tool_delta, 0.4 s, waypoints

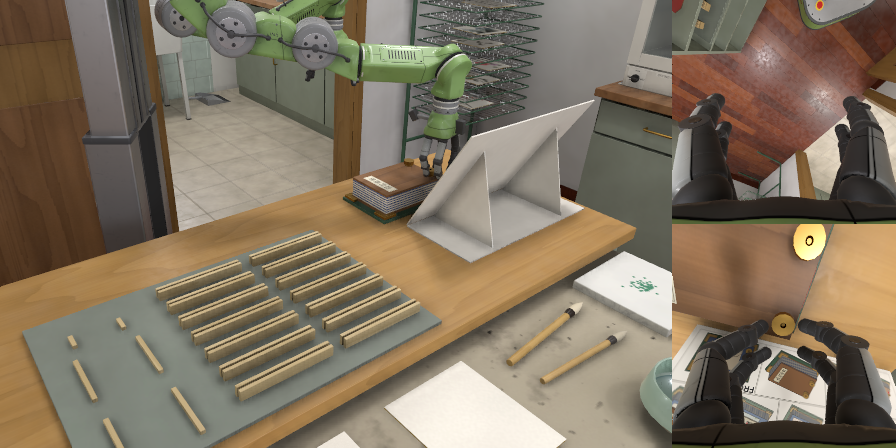R 259 565 1293, 0 100 0, 57 0 82, 32, tips 18 -24 146, 18 24 146, -18 24 147, -18 -24 146. L -3 482 1803, 0 100 -1, -96 0 29, 126, tips 19 74 147, 18 -74 147, -18 -74 147, -18 74 147. Base. Camera 651, 1 49 87, 100 -2 0

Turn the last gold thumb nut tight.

R508515500500500388501t500500500i500501500m500500500r500500500 L500500500500500501500t500499500i500500500m500501500r500500500 B500500500
